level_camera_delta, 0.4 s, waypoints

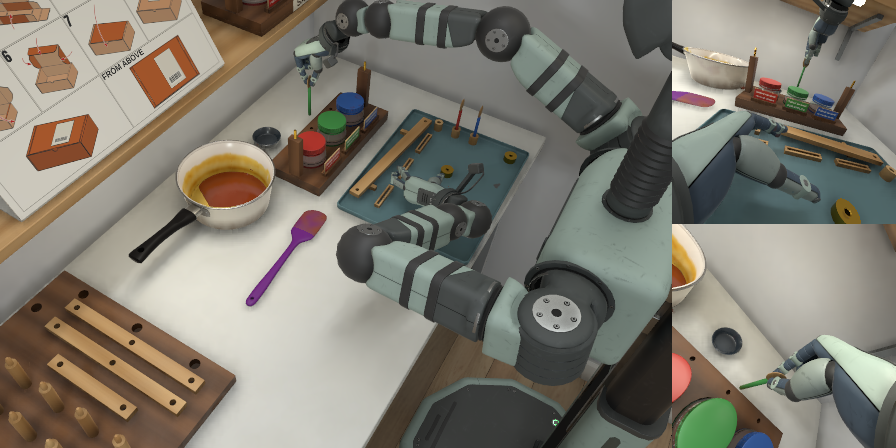R -32 816 1121, 1 100 0, -86 1 51, 0, tips 13 32 104, 14 44 105, 5 38 53, -9 36 47. L 208 921 944, 10 40 91, 99 1 -12, 79, tips 12 7 104, 19 -82 106, 6 -86 105, -8 -34 55. Base. Camera 971, 3 76 65, 100 -3 0

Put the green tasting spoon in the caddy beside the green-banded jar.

R495518498500501500500t501509497i501491497m500500500r500499500 L501500500500500500501t500500500i500496498m500500500r500500499 B500500500
